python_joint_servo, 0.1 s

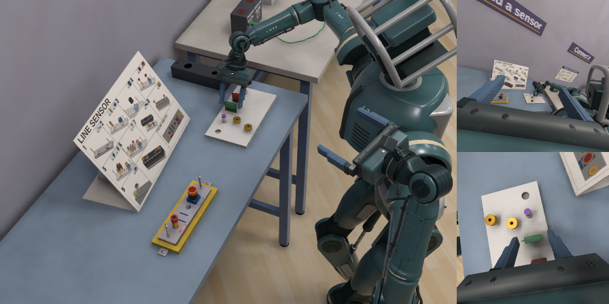R joints 65 82 -79 97 -73 59 -54, 438 -397 52, 21 39 -90, 87 -49 0, 58. L joints 49 62 41 128 -57 86 31, 238 267 531, 59 -80 -7, -78 -59 20, 110. Torso joints 440. Base. Camera 493 1111 1388, -1 -69 -72, -100 8 -6
right.servo_j([1.130, 1.433, -1.384, 1.689, -1.280, 1.034, -0.947])
right.gripper.move(0.058)
left.servo_j([0.861, 1.079, 0.712, 2.241, -0.989, 1.495, 0.537])
left.gripper.move(0.110)
torso.move(0.440)
base.move(0.000, 0.000, 0.000)

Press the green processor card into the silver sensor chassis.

right.servo_j([1.121, 1.423, -1.387, 1.684, -1.286, 1.018, -0.946])
